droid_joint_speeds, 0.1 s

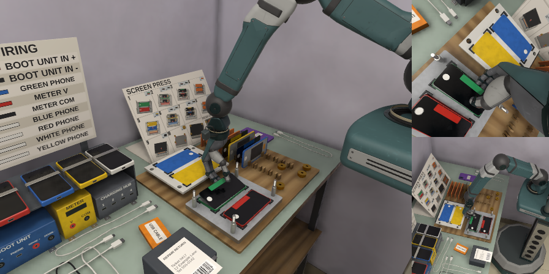R joints -32 53 103 26 26, 426 259 61, -61 -6 -79, 79 7 -61, 28, tips 15 25 125, 24 68 125, 6 69 125. Torso joints 742. Base. Camera -70 735 563, 69 -56 -46, -63 -77 1

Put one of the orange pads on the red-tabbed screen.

[0.00, -0.12, 0.34, -0.60, 0.01, 0.70, 0.000, 0.000, 0.000, 0.000, 0.000, 0.000, 0.000, 0.000, 0.000, 0.000, 0.000, 0.000, 0.00]
